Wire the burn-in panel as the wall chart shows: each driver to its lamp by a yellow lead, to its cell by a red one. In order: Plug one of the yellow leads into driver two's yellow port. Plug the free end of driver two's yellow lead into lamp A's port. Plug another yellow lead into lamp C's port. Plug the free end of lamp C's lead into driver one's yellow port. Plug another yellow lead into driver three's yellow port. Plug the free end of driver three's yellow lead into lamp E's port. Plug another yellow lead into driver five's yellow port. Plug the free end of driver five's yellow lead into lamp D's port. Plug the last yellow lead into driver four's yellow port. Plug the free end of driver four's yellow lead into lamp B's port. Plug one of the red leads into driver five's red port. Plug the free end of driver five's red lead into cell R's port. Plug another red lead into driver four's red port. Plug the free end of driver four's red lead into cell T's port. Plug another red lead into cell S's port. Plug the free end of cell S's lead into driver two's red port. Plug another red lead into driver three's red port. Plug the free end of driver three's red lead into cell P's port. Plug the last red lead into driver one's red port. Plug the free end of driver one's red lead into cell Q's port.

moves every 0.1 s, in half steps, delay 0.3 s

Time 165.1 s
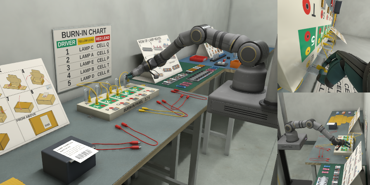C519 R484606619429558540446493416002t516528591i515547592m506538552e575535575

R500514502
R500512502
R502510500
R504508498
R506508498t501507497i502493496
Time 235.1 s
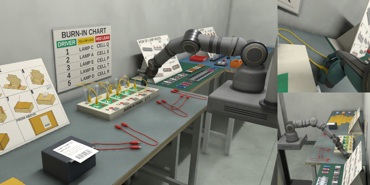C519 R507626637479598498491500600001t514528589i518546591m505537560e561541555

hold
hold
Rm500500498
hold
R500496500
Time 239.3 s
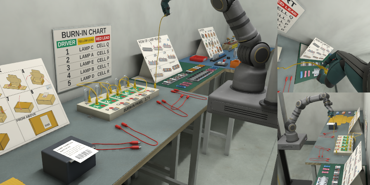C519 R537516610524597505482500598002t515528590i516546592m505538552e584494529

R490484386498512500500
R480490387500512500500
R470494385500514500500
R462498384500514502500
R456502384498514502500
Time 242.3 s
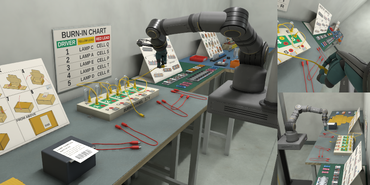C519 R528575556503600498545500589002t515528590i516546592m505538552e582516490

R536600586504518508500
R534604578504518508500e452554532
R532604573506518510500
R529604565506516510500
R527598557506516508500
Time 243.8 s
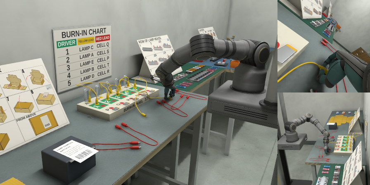C519 R543626592491599508568500573002t515528590i516546592m505538552e561540507

hold
R500498504
hold
hold
hold
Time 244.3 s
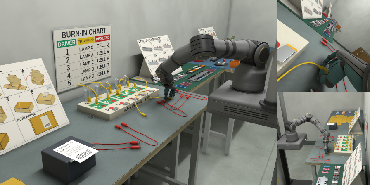C519 R543625592491599508568500573002t514528590i517546592m505538552e561540506

Rt502508497i501491495
Rt501503499i500497498
Rt500499500i501500500
Rt500499500i501501500
Rt500498500i501502500
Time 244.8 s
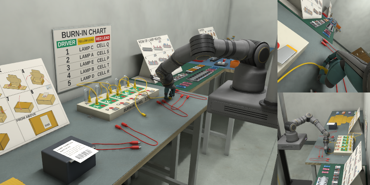C519 R543625593491599508568500573002t515527590i516546592m505538552e561540507

Rt500498499i500502499
Rt499494499i499507499m500500502
Rt499494501i498508500m500499505
Rt500498501
Rm500500505
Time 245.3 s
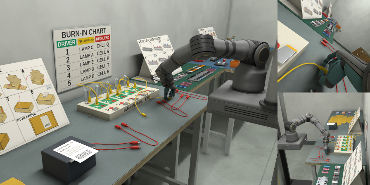C519 R543625593491599508568500573007t514525590i517549592m505538552e561540507

R500498500t501502500i499501500m500500505
R500494500m500500505
R500488498
R500476498
R500466500
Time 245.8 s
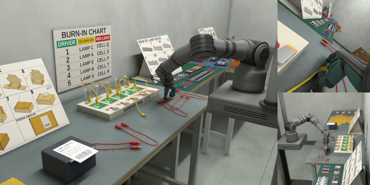C519 R543625593491599508568500573013t514522591i515556592m505537560e561540507

R500460502
R500462502
R500468500
R500476502
R502486502
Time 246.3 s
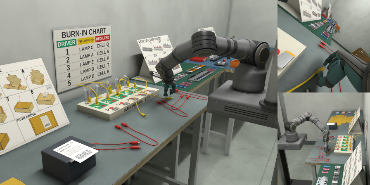C519 R542619592491599508568500573013t515522591i514557592m505537562e562537506

hold
hold
hold
hold
hold
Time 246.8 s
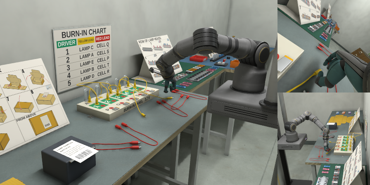C519 R543615592491599508568500573013t515522591i514557592m505537562e563534505

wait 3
R500488500
R500472502
R500446502498500498500
R500424502
R500406502496500496500
R502400502e520456493
R502400502496500496500e520460495
R500406502496500496500
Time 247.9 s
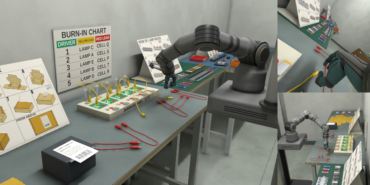C519 R542608592492599508568500573013t515522591i514557592m505537562e564530504

R500426502496500496500
R500448504496500496500
R500474502
R500488502498500496500
R500498502498500496500
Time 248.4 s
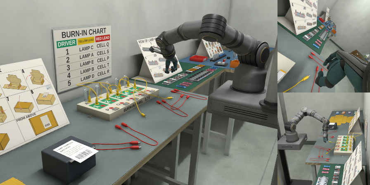C519 R543587592494600505568500573013t515522591i514557592m505537562e568521504

hold
hold
hold
hold
B501504500
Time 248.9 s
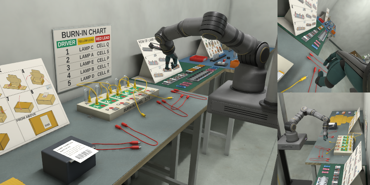C519 R543584592497600503568500573013t515522591i514557592m505537562e569520505

B504514500
B508529500
B512544500
B515554500
B516558500
B516556500
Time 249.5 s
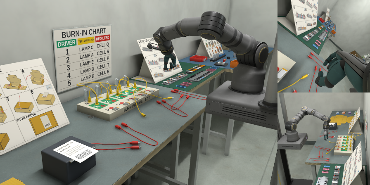C519 R539584589496600503568500573013t515522591i514557592m505537562e564520501

B514548500
B510536500
B505521500
hold
hold
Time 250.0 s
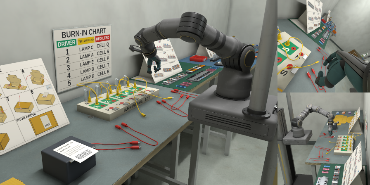C519 R517584569497600503568500573013t515522591i514557592m505537562e544520482

hold
hold
hold
hold
hold
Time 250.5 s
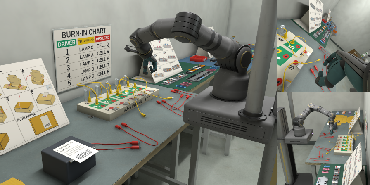C519 R514584566497600503568500573013t515522591i514557592m505537562e540520479

R500500502498496496500
R500500502494492492500
R500500502489486485500
R502500504483480479500
R502500504479474473500
R506500504477472471500
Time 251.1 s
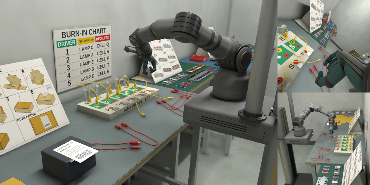C519 R514584566499600502567500575013t515522591i514557592m505537562e539520479

R510500504475470471500
R514500503475472471500
R518500503473472471500
R518500501473472471500
R520502499471472473500
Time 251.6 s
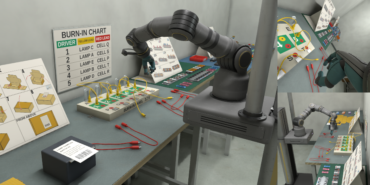C519 R515584566518598489552500585013t515522591i514557592m505537562e538518484

R522502497471472473500
R522502495471472475500
R524502495469472475500
R524502495469472475500
R526504495467474476500
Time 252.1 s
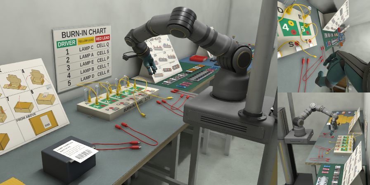C519 R520584565542588476534510594013t515522591i514557592m505537562e537517490

R526502493467474476500
R528502491467474478500
R528502491467474480500
R528504491465474480500
R526504491465474480500e499498512
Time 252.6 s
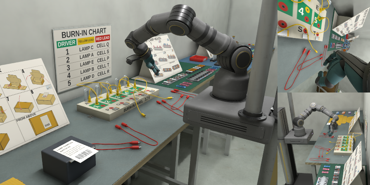C519 R526584563562571467518527594013t515522591i514557592m505537562e537515494

R526504493465474480500e499498512
R526502493463474482500e501498512
R526502493463474484500
R524502495461476484500
R524502495463476484500
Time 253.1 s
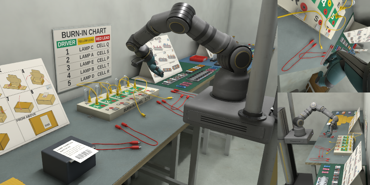C519 R532585561579551466506549587013t515522591i514557592m505537562e537514497

R522504497461476484500
R520504497461474486500
R518502499461476488500
R516502501461476488500
R516502501459476488500
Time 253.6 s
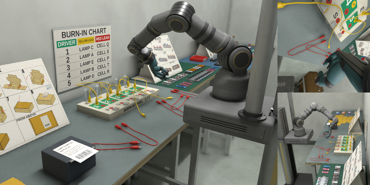C519 R537585560590532470498571570013t515522591i514557592m505537562e538513501

R514502503459476488500
R512502505459476490500
R510502508460476492500
R508502510458476492500
R507500512458476494500
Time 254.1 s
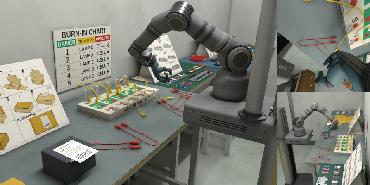C519 R541585560597515481495589546013t515522591i514557592m505537562e538512506

R507500514458478494500
R503500516458478496500
R503500518458478496500
R499500518458478496500
R499500520458478498500
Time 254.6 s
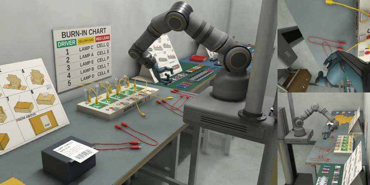C519 R543585562600506495495599515013t515522591i514557592m505537562e538513512

R497500522458478498500
R497500524458478500500
R493498524458478500500
R493498526458478502500
R493498528458478502500
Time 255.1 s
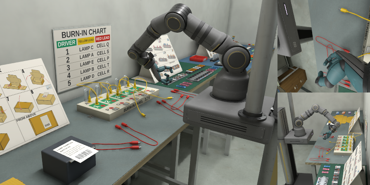C519 R543585567599504510497598483013t515522591i514557592m505537562e538515519

R493498528456478504500
R491498528456478506500
R491498528458478506500
R491496528458478506500
R491496530458478508500
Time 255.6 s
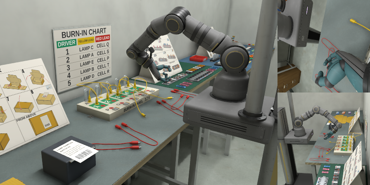C519 R541585573596511524502588453013t515522591i514557592m505537562e538517526

R491496530458478508500
R493498530458478510500
R493496528458478510500
R495496528459480512500
R495496526459480514500
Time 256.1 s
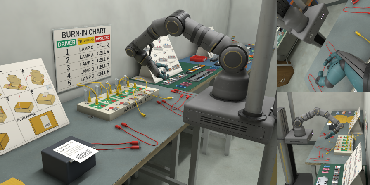C519 R539585579590526534507569428013t515522591i514557592m505537562e540521533

R497504526459480514500
R497514526459478516500e505524524
R499534524461480516500
R501552524461480518500
R503574520461480518500
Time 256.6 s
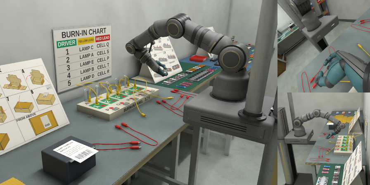C519 R537585585581545537515545412013t515522591i514557592m505537562e542524539

R503588518461478520500
R503592512463480522500
R502588510467482522500
R502574506473486517500
R502560502481488513500
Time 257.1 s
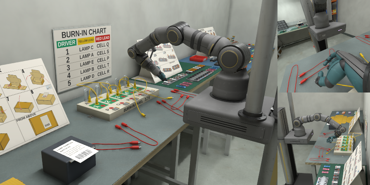C519 R537597589569565532525520405013t515522591i514557592m505537562e543533546

R502542502
R500528500
hold
hold
hold
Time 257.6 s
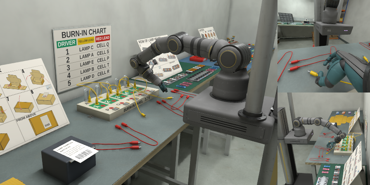C519 R537613590558578525534505406013t515522591i514557592m505537562e545543550

hold
R512508505
R524516509
R535524512
R533528512
R525530511
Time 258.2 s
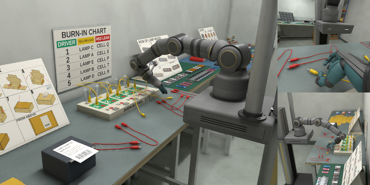C519 R537615591557578525534505406013t515522591i514557592m505537562e545545550

R516530507
R508528504
R504524502
R500518500
R500512500
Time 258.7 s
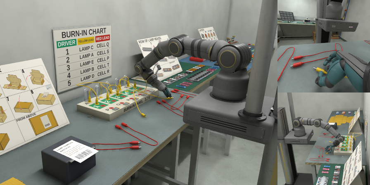C519 R543621593557578525534505406013t515522591i514557592m505537562e547547552

R500506500
hold
hold
hold
hold
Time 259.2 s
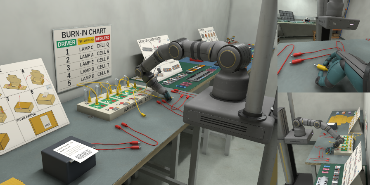C519 R543625593557578525534505406013t515522591i514557592m505537562e547550553

Rt500505500i500495500
hold
Ri501495500
Ri501495500
R500498500t500501500i501495500
Rt500502500i500495500
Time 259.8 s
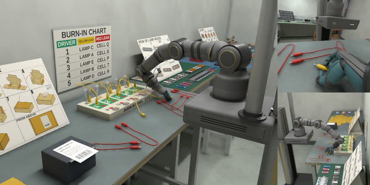C519 R543625593557578525534505406008t515525591i515553592m505537562e547550552

Rt500499500i500499500
Rt501507496i502492495m500500499
Rt502515491i503485490m500500497
Rt503520487i504481486
R500496502i503482487m500500497
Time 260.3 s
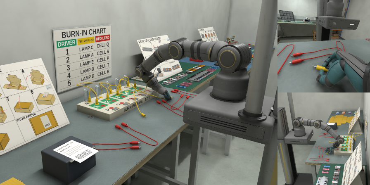C519 R543625593557578525534505406004t515527591i515548592m505537562e547550552

R500490502t502518490i503483489m500500497
R500480500t501514493i502487492
R502470500t501509496i502491495m500500497
R500462500
R500458500m500500498
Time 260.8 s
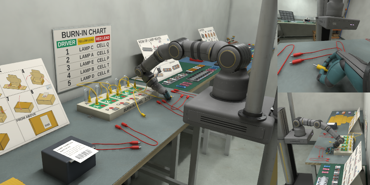C519 R543625593557578525534505406001t515528590i516547591m505537558e547549552

R500460500m500500498
R500466500
R500476500
R500484500500502498500m500501498
hold
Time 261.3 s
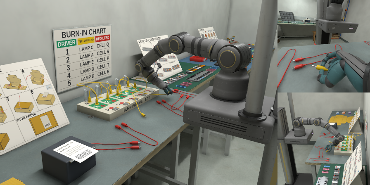C519 R543617593557578525534505406002t514528591i519546592m505537555e547542552

hold
hold
Rt503510494i498491494
hold
Rt503511494i498490494
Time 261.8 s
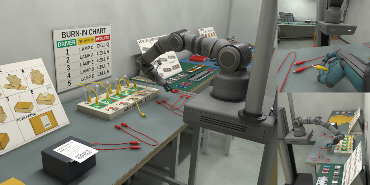C519 R543614593558578524533505406002t514528591i519546592m505538553e547540552

hold
hold
Rt503511494
hold
Rt502512494
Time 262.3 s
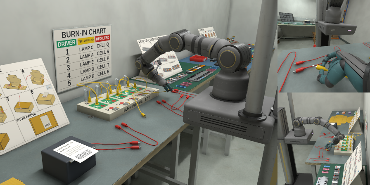C519 R543614593558578524533505406002t515528590i517546592m505538552e547541552

hold
hold
R502488500t501513494
R500472500t501511494i502490494
R498446500504500502500t501510495i502491495
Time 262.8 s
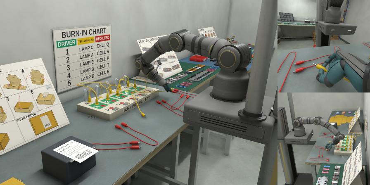C519 R543614593558578524533505406002t517528590i516546592m505538552e547541552

R494424498512502505500t500510495
R488406495522504509500t500509496i501491495
R482398491531506515500e506392452
R473396487537510518500i499490493
R465396482541512520500t501511494i499489492
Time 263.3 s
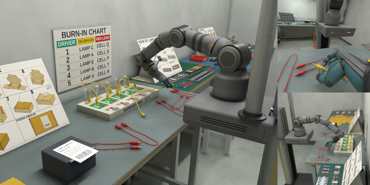C519 R543607593557578526533508406002t517528590i518547592m505538552e547534550

R461404478541514522500t502512494i499488492
R457418472539514522500t502513493i500488492
R458442470537514524500
R456466466537516526500
R456486464535516528500
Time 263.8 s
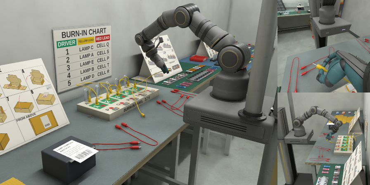C519 R537585591550575544524537410002t516528590i516546592m505538552e550511538

R456496464534516530500
R456498464532516532500
R456498466532518532500
R456500468530518535500
R457500472528518537500
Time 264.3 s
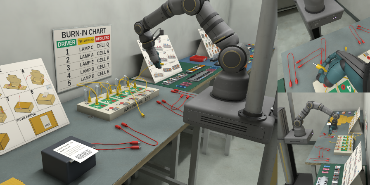C519 R527577584541570559504563422002t517528590i516546592m505538552e555499527

R457500478526518539500
R457500482524518539500
R457500488522518539500
R460500494520516541500
R460498502518516541500
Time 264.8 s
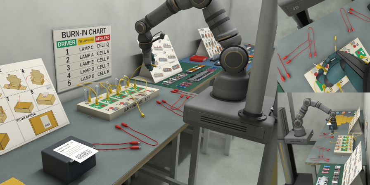C519 R517577577532565569476576440002t517528590i516546592m505538552e561493519

R462498506516516543500
R461498514514516543500
R463500520512516545500
R463500526510514546500
R464500532510514546500
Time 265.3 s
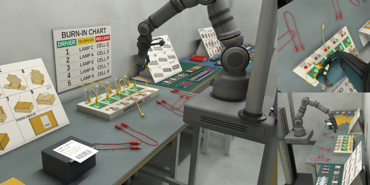C519 R508577576523562575447572456002t517528590i516546592m505538552e565490515

R464500536508512548500
R464500538506512548500
R464500542504510548500
R466500544502510548500
R466502544500508548500t500513493
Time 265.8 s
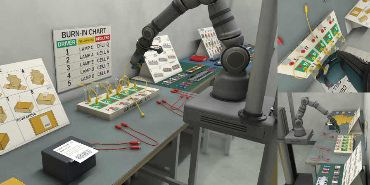C519 R499577582510561578421553469002t517528590i516546592m505538552e565490515

R466508544498508548500
R466524542498506550500
R466544538496506550500
R470570534494504550500
R475586529494502548500t500514493i502487492
